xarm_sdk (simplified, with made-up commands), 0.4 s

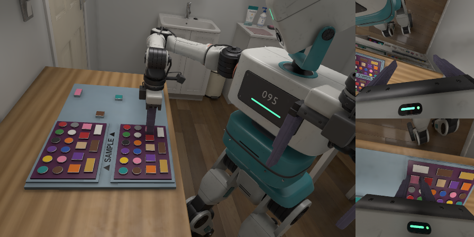R 338 -275 36, 0 0 -100, 45 89 0, 34. L 320 220 264, 0 0 -100, 0 100 0, 128. Base. Camera 690 287 562, -53 -62 -58, -82 55 15
right.set_servo_cartesian([338.2, -275.3, 36.3, 179.9, -0.1, 153.0])
right.set_gripper_position(227)
left.set_servo_cartesian([320.2, 219.8, 264.1, -180.0, 0.0, -180.0])
left.set_gripper_position(850)
base.move(0.0, 0.0, 0.0)

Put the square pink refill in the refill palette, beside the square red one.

right.set_servo_cartesian([336.2, -298.0, 79.9, 179.9, -0.1, 153.0])
right.set_gripper_position(492)
left.set_servo_cartesian([320.5, 219.9, 263.9, -180.0, 0.0, -180.0])
